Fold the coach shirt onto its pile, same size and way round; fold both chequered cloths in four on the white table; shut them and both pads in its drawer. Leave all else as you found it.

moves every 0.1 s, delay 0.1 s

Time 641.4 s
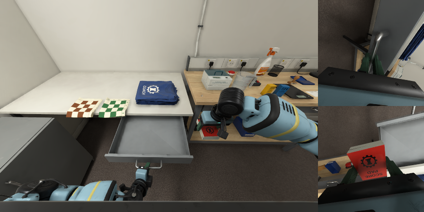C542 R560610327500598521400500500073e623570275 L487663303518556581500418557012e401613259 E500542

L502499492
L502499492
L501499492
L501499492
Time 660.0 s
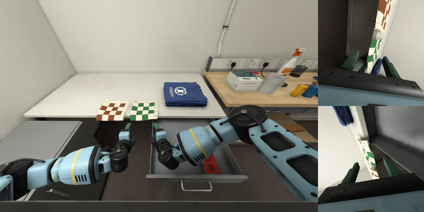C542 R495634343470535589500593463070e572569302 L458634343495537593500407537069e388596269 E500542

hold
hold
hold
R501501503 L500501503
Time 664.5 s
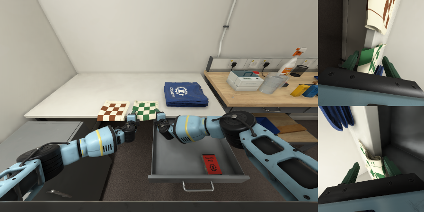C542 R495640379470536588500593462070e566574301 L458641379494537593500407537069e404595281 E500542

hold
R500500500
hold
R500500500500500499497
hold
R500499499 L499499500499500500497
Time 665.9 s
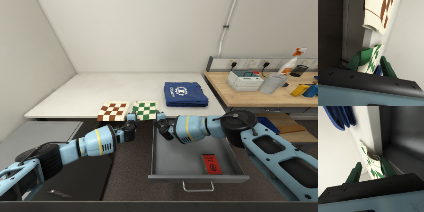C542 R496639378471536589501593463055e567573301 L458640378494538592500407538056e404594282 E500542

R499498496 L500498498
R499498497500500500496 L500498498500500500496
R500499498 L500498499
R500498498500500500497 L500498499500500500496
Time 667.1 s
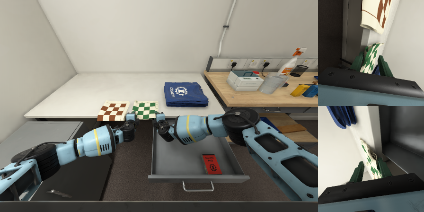C542 R495637375471536589501593463041e568571302 L458637377494538592500407538041e402594281 E500542

hold
L500499499
hold
L500500500
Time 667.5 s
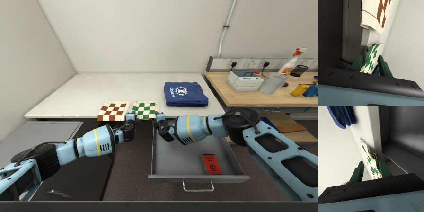C542 R495637375471536589501593463041e568571301 L458637377494538592500407538041e402594281 E500542

hold
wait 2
R500500501500500500497
R500500502
R500501502 L500500500500500500497
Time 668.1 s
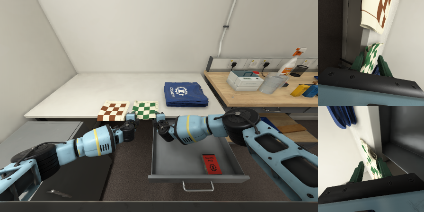C542 R495637375471536589501593463041e568571302 L458637377494538592500407538041e402594281 E500542

R500501503
R500501504 L500501501
R499501504
R499501503
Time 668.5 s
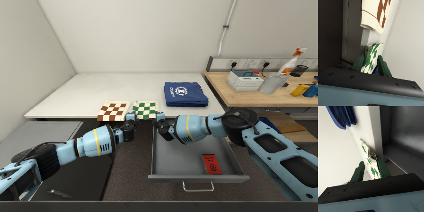C542 R495637377471536589501593463038e567571301 L458637377494538592500407538038e402594281 E500542

R500500503500500501500
R500500503
hold
R499500501500500500497 L500500501
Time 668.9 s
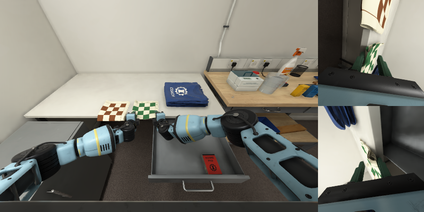C542 R495638378470536589500593462038e567572301 L458638377494538592500407538038e402594281 E500542

R500500501
hold
hold
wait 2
R500502499500500500491 L500502499501501500489
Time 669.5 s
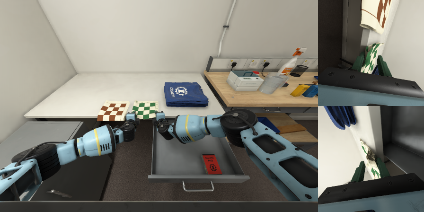C542 R495638378470536589500593462035e567572301 L458637377494538592500407538038e402594281 E500542

R500503498500500499483 L500503498501501500480
R500504497 L500505497
R500503497500500500490 L501504498500500500492e500498501
R500504497 L501504498
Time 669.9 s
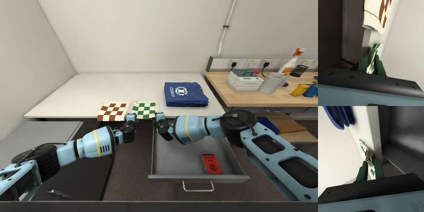C542 R495639377471536589501593462012e566573301 L458639376495537593500407537011e402594281 E500542

R500503498500500500495 L500502499500500500495
R500503498500500500495 L500503498500500500495
R500504498 L499503499
hold
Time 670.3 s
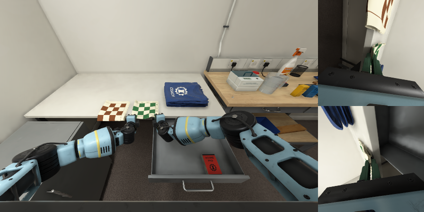C542 R495640376471536589500593463006e567574301 L458640376495537593500407537005e402594281 E500542

R500501500
hold
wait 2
R500497498 L500497498499500500500
R500494496499500500500 L500494496498500500500
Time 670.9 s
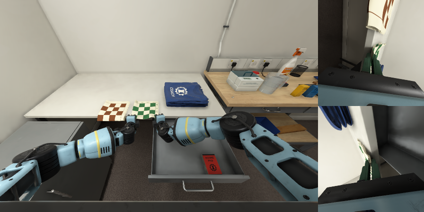C542 R495641376471536589500593462006e567574301 L458640376495537593500407537005e402595281 E500542

R500490494498500500500 L500490495497500500500
R500488494497500500490e505485504 L500488494496500500500
R501485497495500500500e505479505 L500484497495500500500
R501482500492500500500 L500482500493499500500
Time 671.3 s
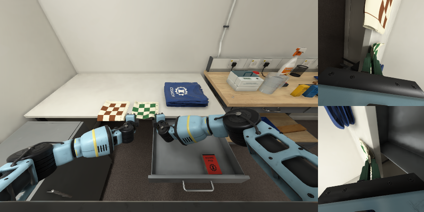C542 R495636374470539587500591459005e569568302 L458636373495542591500409542005e399591281 E500542

R500480501491500500500 L501480502491499500500
R500480501491500500500 L500480502491500500500
R500481501491500500500 L500480502491500500500
R500480502491500500500 L500480501491500500500
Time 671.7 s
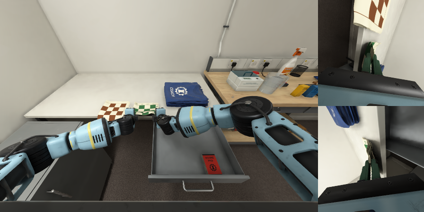C542 R495627374470549582500586448005e571557304 L458628374494552585500415552005e397584285 E500542

R501480501491500499500e499470502 L500479501491500500500
R501481501491500499500e498469501 L499480502491500500500
R501480501491500500500e497469500 L500479501491500500500
R502481500491500500500e498472499 L501480500491500500500
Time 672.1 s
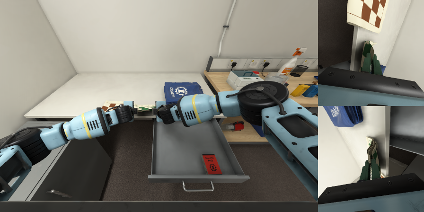C542 R495619374470558576500579439005e571548305 L458620374495562579500421562005e397579287 E500542

R502479499491500500500 L502478499492500500500
R502480498491500499500 L501479499492500500500
R501480497491500499500e500479497 L501479498491500500500
R501480497491500500500e504486497 L501479498491500500500
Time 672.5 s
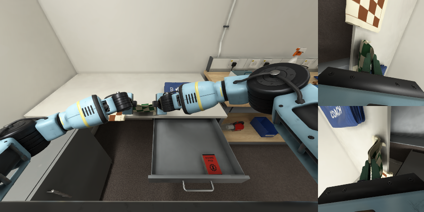C542 R495611374470567568500571429005e570536304 L459611374495571570500430571005e398573290 E500542

R502479498491500500500e504487497 L502480498491499500500
R502479498491500500500e502485497 L502479498492499500500
R503482496491500500500 L503481497492500500500
R505483495492500500500 L504483496492500500500
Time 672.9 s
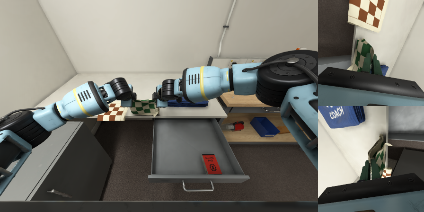C542 R496602373470575558501561421005e571530302 L460602373494579561500439579005e400566293 E500542

R510486492494500500500 L510486493494500500500
R515493488495500500500 L515493490495500500500e510491505
R517496489496500500500 L516496489496500500500
R514496491496500500500 L514495491497500500500
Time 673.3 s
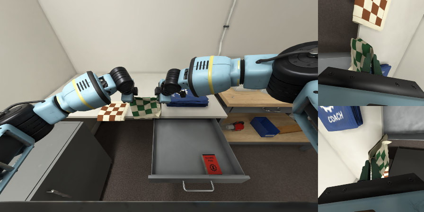C542 R501596369470581551501553416005e578525300 L464596370495585553500447585005e405561297 E500542

R510499492 L510499492497500500500
R507498495498501499500 L507498495498500500500
R503499497
R501500499499500500500
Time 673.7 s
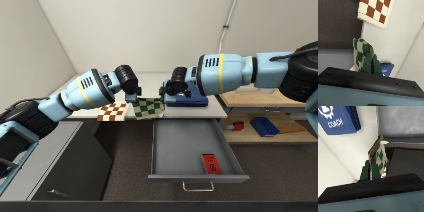C542 R505595367470582548501551414005e581524299 L468595367495587550500450587005e407561298 E500542

hold
L500500500
hold
hold
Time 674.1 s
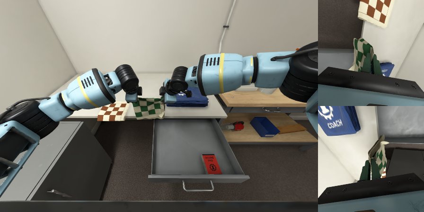C542 R505595367470583548501550413005e581524299 L468595367495587550500450587005e407561298 E500542

L500500499
hold
hold
L500500500
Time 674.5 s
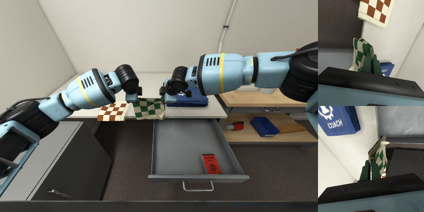C542 R505595367470583548501550413005e581524299 L468595367495587550500450587005e407561298 E500542

hold
hold
hold
hold
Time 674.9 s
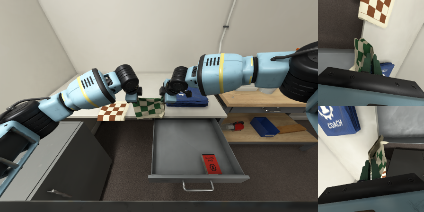C542 R505595367470583548501550413005e581524299 L468595367495587550500450587005e407561298 E500542

hold
hold
hold
hold
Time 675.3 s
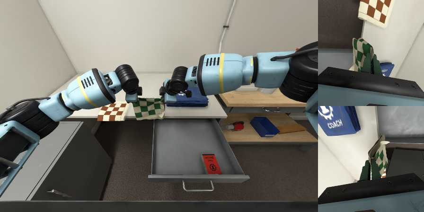C542 R505595367470583548501550413005e581524299 L468595367495587550500450587005e407561298 E500542

hold
hold
hold
hold
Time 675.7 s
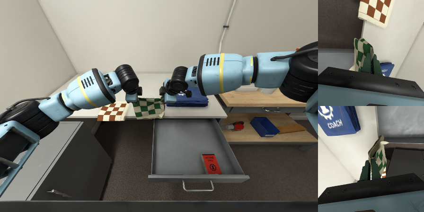C542 R505595367470583548501550413005e581524299 L468595367495587550500450587005e407561298 E500542

hold
hold
hold
hold
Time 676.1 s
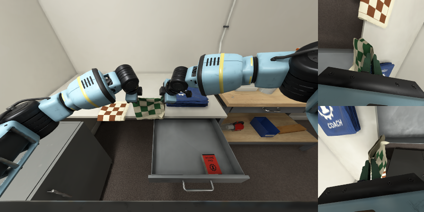C542 R505595367470583548501550413005e581524299 L469595367495587550500450587005e407561298 E500542

hold
hold
B505501500
B517502500
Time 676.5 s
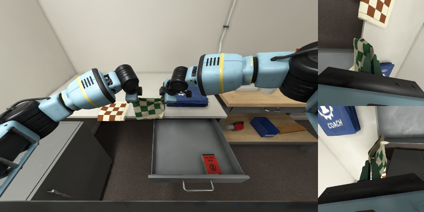C542 R505595367470583548501550413005e581524299 L468595367495587550500450587005e407561298 E500542

B531503500
B540504500
B539504500
B526502500
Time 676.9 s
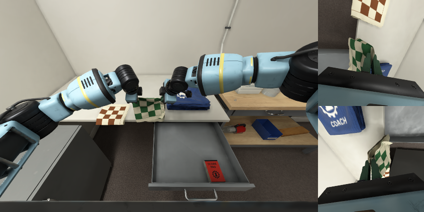C542 R505595367470583548501550414005e581524300 L468595367495587550500450587005e407561298 E500542

hold
hold
hold
hold
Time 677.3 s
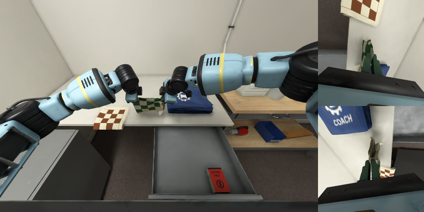C542 R505595367470583548501550414005e581524300 L468595367495586550500450587005e407561298 E500542

hold
hold
hold
hold
